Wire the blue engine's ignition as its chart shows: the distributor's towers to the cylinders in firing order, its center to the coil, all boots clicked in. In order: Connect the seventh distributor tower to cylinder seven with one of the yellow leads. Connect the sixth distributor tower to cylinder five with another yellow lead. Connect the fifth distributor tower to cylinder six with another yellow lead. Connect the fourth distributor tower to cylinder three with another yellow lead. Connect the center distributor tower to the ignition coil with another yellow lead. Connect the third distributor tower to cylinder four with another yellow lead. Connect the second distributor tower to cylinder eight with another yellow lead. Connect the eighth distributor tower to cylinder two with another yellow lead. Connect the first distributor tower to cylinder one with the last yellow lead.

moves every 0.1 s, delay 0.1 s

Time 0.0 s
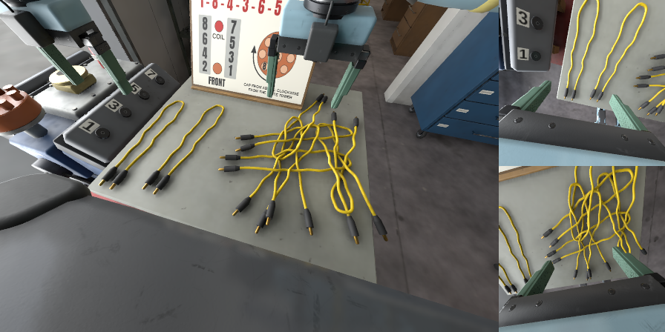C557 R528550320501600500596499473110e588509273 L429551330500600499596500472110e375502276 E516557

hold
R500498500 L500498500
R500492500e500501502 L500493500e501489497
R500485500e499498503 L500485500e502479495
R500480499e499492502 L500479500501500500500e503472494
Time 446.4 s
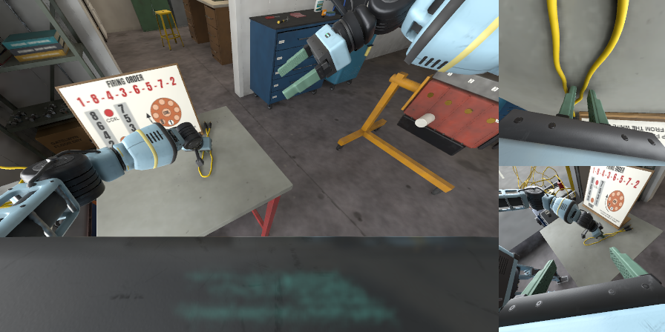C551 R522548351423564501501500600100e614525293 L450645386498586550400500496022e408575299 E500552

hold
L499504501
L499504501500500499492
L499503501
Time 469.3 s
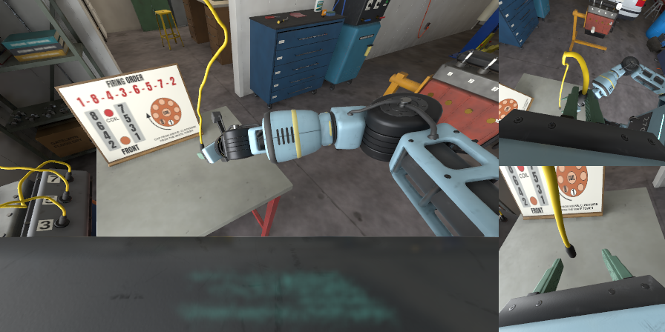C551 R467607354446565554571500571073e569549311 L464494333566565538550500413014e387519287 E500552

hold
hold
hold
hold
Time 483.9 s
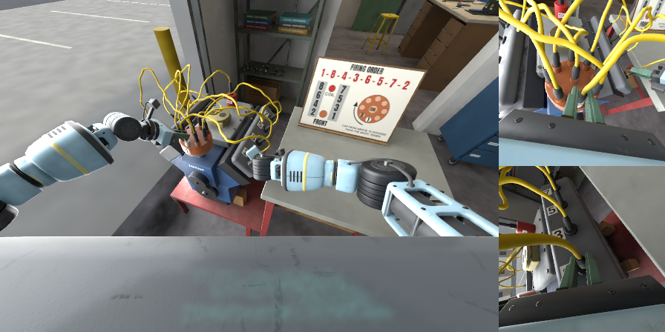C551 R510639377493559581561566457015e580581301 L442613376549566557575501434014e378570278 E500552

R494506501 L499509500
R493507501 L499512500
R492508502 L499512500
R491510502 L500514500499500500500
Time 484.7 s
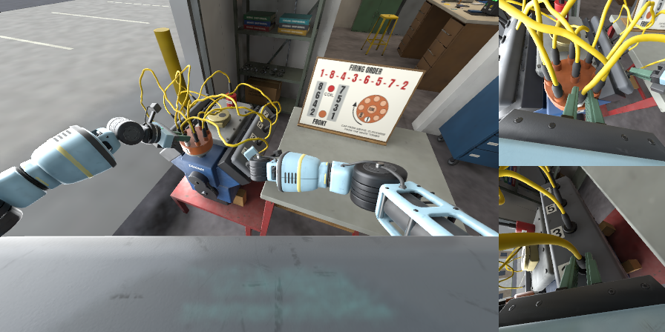C551 R508641379494558581561567457015e576583302 L442616377549565558575501434014e378572279 E500552

hold
R494506501 L500508500
R497503500 L500504500
R498501500 L500501500
R499499499 L499499500
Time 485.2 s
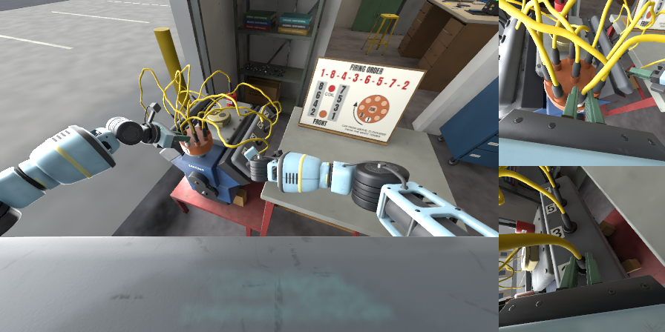C551 R509641378493558581561567457015e577583301 L442615376549565558575501434014e378572277 E500552

L499498500
R499499499
L499498500
hold
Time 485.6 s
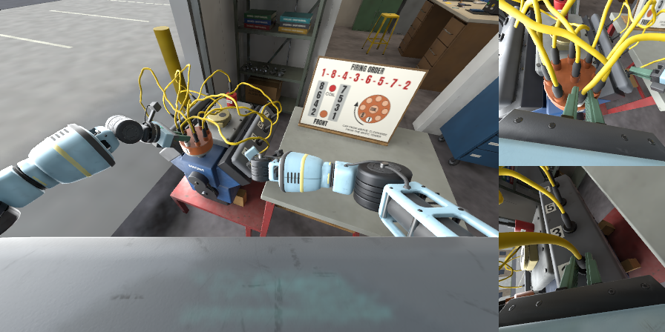C551 R509640377493559581561566457015e578583300 L442615375549566556575500434014e378571277 E500552

R500499499500499500510 L499498500500500500510
R499499499500499500505 L499499500500500500506
R500502499500500500511 L499500500501500500512
R500505499 L500507498
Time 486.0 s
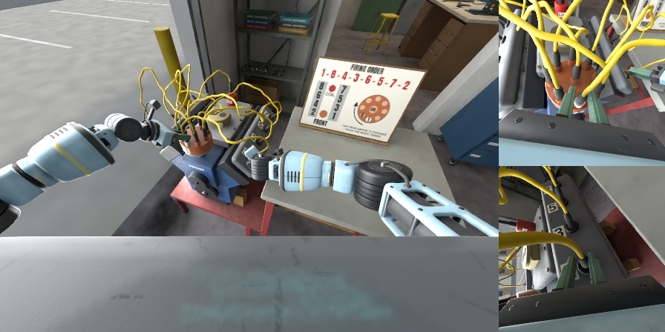C551 R509640378492559581562566458021e578582301 L442614376549566557575501434019e378571278 E500552

hold
hold
hold
R501499497 L500500499
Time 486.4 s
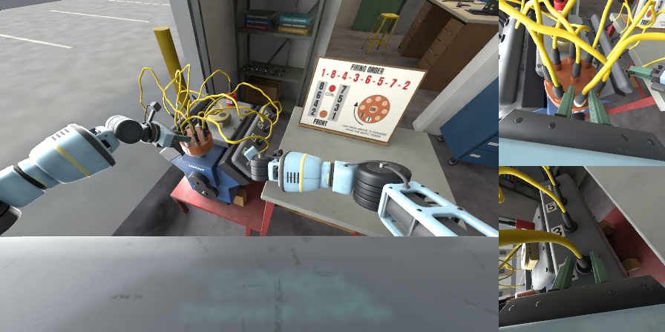C551 R508640378492559581562566458032e578583300 L442615376549566557575501434026e378571277 E500552

R501496494 L498498498
R503490488e511494501 L496494495
R505484481e517491501 L494490493e492491494
R508478477500499498500e521489500 L493486490
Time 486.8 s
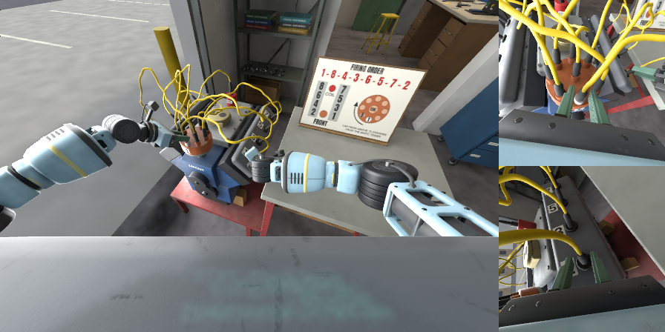C551 R509637374492559581562566458032e580582300 L441613374549566557575501434026e377571276 E500552

R512475476500496495500e524486500 L491484488
R516471479501493491500e526480501 L491480489
R520468481501491487540e527474501 L491478490
R519463485501490485540e524469502 L493474491500500499500
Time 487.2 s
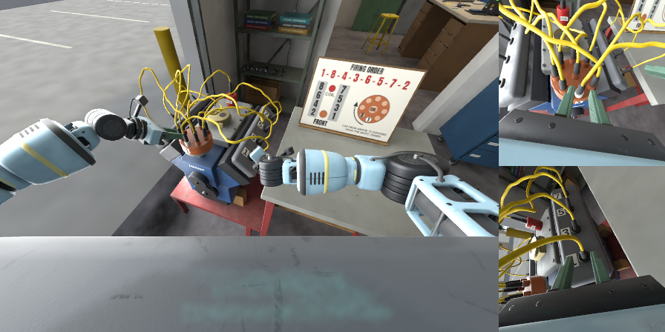C551 R515625364492558581571560464032e591575301 L437605370549566557575501434026e372566272 E500552

R515460489502490485540e519467503 L494473492
R509457493501491487540e513466504 L495470494501500499500
R504454498501491488540e508465504 L496468495502500499540
R501451501501492488530e504465504 L497467497502500499540
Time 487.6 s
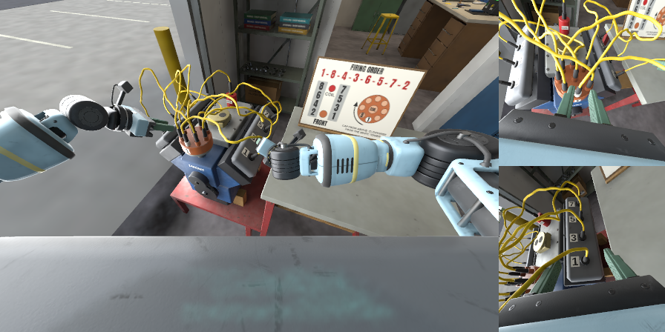C551 R521608359492558581586545476088e599562302 L434593367550565558575501434026e369561269 E500552

R499451501501492489500e502465504 L498468498501500498540
R499452500501493489500e502465502 L499468499501500498540
R500452501501493489500e502465500 L500468499502500498540
R500452501501493490500e502465498 L500468500502500498535
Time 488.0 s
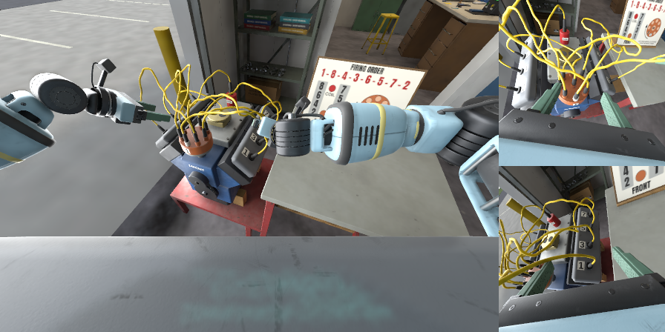C551 R521587359492558581595530488110e601547303 L434579366551562559576500434082e367557267 E500552

R500456501501493490500e502469497 L501476499501500498500
R500463501501494492500e501475497 L501480500
R500475500500496495500e501482497 L500487500501500499500
R500487500500498497500 L500494501
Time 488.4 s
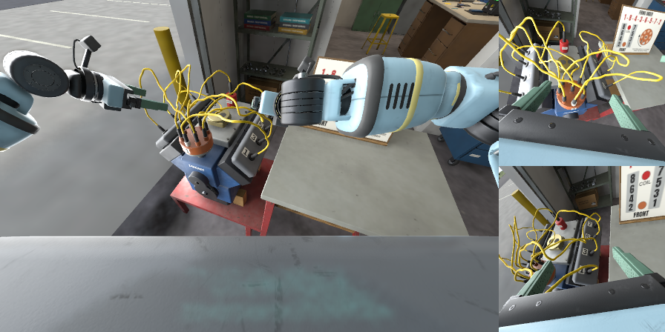C551 R521570359492557582598517497110e601533302 L434568366553560561576500435109e367554268 E500552

hold
hold
hold
hold
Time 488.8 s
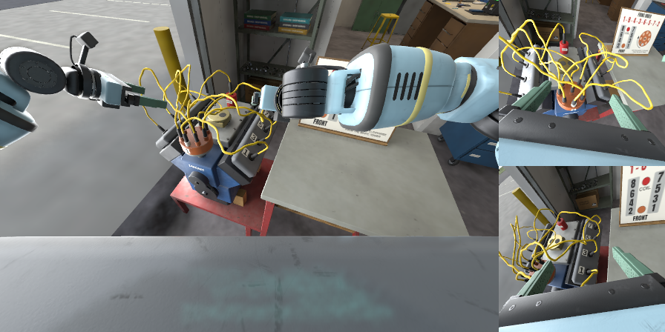C551 R521567359492557582599515499110e601531302 L434567366553559561576500435109e367553268 E500552

hold
hold
hold
hold
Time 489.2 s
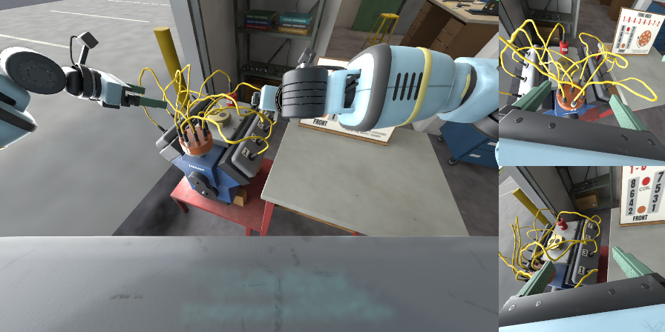C551 R521567359492557582599515498110e601531302 L434567366553559561576500435109e367553268 E500552

hold
hold
hold
hold
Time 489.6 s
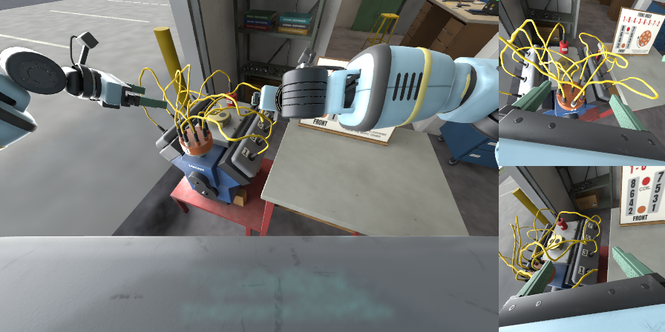C551 R521567359492557582599515498110e601531302 L434567366553559561576500435109e367553268 E500552

hold
hold
hold
hold
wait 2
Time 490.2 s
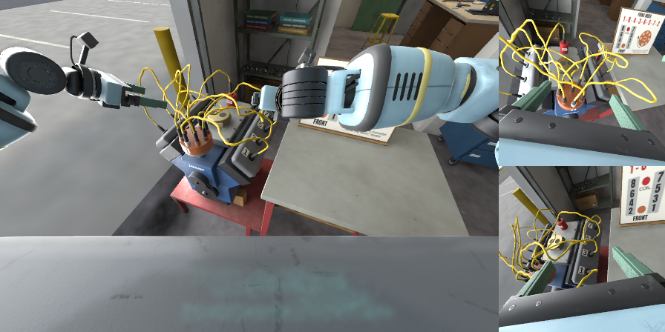C551 R521567359492557582599515498110e601531302 L434567366553559561576500435109e367553268 E500552

hold
hold
hold
hold
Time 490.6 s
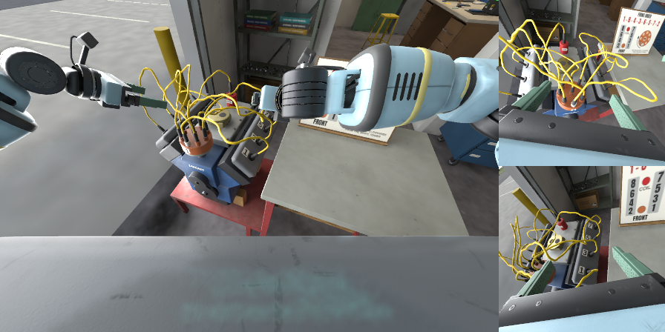C551 R521567359492557582599515498110e601531302 L434567366553559561576500435109e367553268 E500552

hold
hold
hold
hold
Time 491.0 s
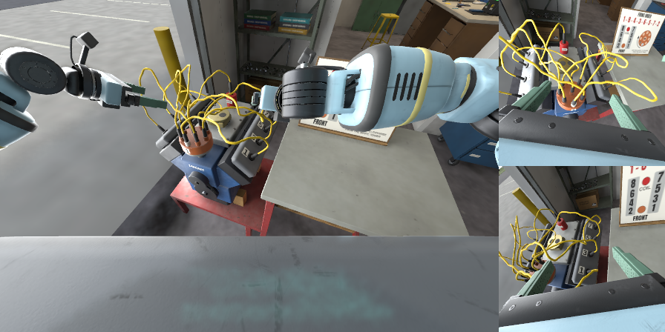C551 R521567359492557582599515498110e601531302 L434567366553559561576500435109e367553268 E500552

done
